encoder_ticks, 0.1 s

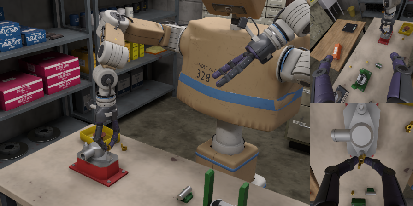R joints 110 10 -115 75 -72 22 -31, 465 -161 918, 2 1 -100, -99 -11 -2, 9, tips 0 -13 146, 0 13 146. L joints 135 60 -75 131 -70 18 -146, 379 190 1219, 58 -52 -62, -76 -62 -20, 126, tips 0 75 146, 0 -74 147. Torso joints 470. Base. Camera 1113 687 1526, -66 -64 -40, -70 71 1
3298,2161,738,2905,1228,2298,1695,9,0,-13,146,0,13,146,3584,2725,1190,3533,1249,2257,385,126,0,75,146,0,-74,147,470,0,0,2048

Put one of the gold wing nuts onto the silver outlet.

3292,2159,735,2900,1232,2295,1694,0,0,3,139,0,-10,135,3583,2725,1190,3533,1249,2257,384,126,0,75,146,0,-74,147,470,0,0,2048
